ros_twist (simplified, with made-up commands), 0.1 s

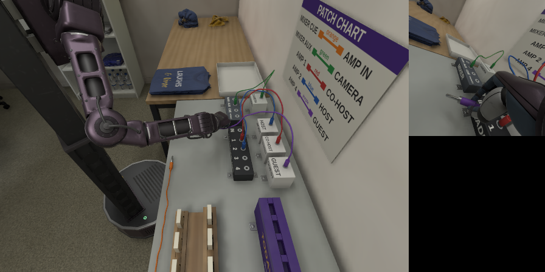R 342 -389 89, 22 20 -95, 95 16 25, 3, tips 13 27 104, 13 48 105, 6 37 56, -8 33 50, -18 34 45. Base. Camera -52 -793 630, 43 54 -72, 75 -66 -4

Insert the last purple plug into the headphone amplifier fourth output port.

twist: {linear: {x: -0.025, y: -0.106, z: 0.057}, angular: {x: -0.62, y: -0.29, z: 0.16}}
gripper: {position: 0.000}
thumb: {thumb_x: 0.000, thumb_y: 0.000, thumb_z: 0.000}
index: {index_x: 0.000, index_y: 0.000, index_z: 0.000}
middle: {middle_x: 0.000, middle_y: 0.000, middle_z: 0.000}
ring: {ring_x: 0.000, ring_y: 0.000, ring_z: 0.000}
little: {little_x: 0.000, little_y: 0.000, little_z: 0.000}
cmd_vel: {linear: {x: 0.000, y: 0.000}, angular: {z: 0.00}}
